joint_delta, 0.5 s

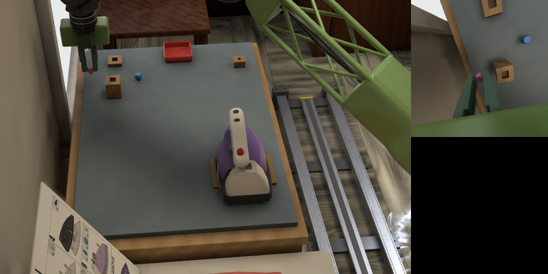R joints 2 56 62 0 62 49, 1084 -38 78, 0 1 -100, -78 -63 0, 16. Torso joints 586. Base. Camera 70 962 1054, 42 -63 -65, -83 -55 0

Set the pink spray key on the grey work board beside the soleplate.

R498395631498477470494 B500500500
